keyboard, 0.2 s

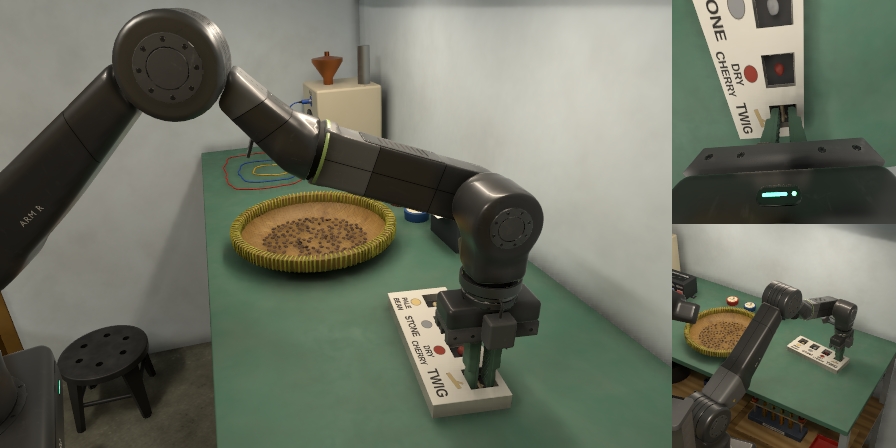R 164 442 480, -1 100 0, 99 1 13, 12. Camera 467, -2 42 91, 100 5 0

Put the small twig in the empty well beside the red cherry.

> s1
